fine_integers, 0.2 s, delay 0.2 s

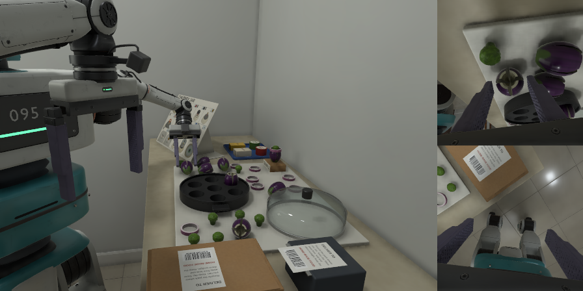R 302 41 257, 0 0 -100, 0 -100 0, 128. L 27 628 53, 42 -46 -78, 74 67 0, 60. Base. Camera 707 -259 455, -49 82 -28, 85 52 2
30183,4092,25730,-31411,-5,1,12800,2653,62777,5289,10145,22873,-3594,5985,0,0,0

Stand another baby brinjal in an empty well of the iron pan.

30192,4089,25724,-31415,-2,2,12800,2616,62819,3902,10100,22910,-3556,5573,1,-1,-3
